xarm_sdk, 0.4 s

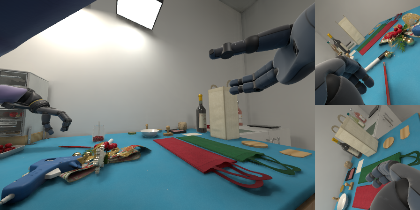R 503 -19 224, 47 88 -7, 79 -45 -40, 83, tips 17 -11 104, 26 92 107, 7 92 107. L 536 607 76, 14 -22 -97, -57 78 -26, 32, tips 17 -16 106, 26 -64 107, 7 -64 107. Camera 271 34 144, 92 37 8, 38 -93 0
right.set_servo_cartesian([502.8, -18.7, 224.0, -99.7, -65.9, -19.1])
right.set_gripper_position(850)
right.move_thumb(16.7, -10.8, 104.2)
right.move_index(26.3, 91.7, 106.6)
right.move_middle(7.2, 91.7, 106.6)
left.set_servo_cartesian([535.8, 607.4, 76.2, -164.9, -0.9, -144.3])
left.set_gripper_position(331)
left.move_thumb(16.5, -16.2, 105.5)
left.move_index(26.3, -63.9, 106.7)
left.move_middle(7.2, -63.9, 106.7)

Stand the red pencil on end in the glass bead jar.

right.set_servo_cartesian([502.9, -18.4, 223.8, -99.6, -65.9, -19.3])
left.set_servo_cartesian([549.5, 588.8, 52.5, -154.8, -0.7, -143.0])
left.set_gripper_position(330)
left.move_thumb(16.7, -15.4, 105.6)
left.move_index(26.3, -64.8, 106.7)
left.move_middle(7.2, -64.8, 106.7)
